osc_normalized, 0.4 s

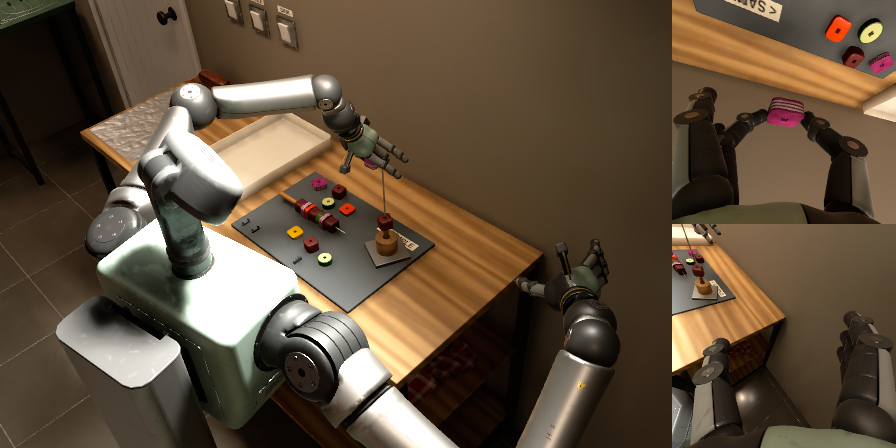R 528 -426 317, 77 48 -42, 62 -72 33, 126, tips 0 -75 145, 23 74 147, 0 74 147, -23 74 147. L 745 151 219, 50 1 -86, -6 100 -3, 36, tips 0 28 145, 23 -80 144, 0 -25 147, -23 -80 144. Base. Camera -375 -690 1249, 56 50 -66, 60 -80 -9

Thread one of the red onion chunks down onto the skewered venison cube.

[0.000, 0.000, 0.000, 0.000, 0.000, 0.000, -1.00, 0.000, 0.000, 0.000, 0.000, 0.000, 0.000, 0.000, 0.000, 0.000, 0.000, 0.000, 0.000, -0.166, -0.197, 0.463, -0.003, -0.005, -0.334, 0.67, 0.000, 0.000, 0.000, 0.000, 0.000, 0.000, 0.000, 0.000, 0.000, 0.000, 0.000, 0.000, 0.000, 0.000, 0.000]
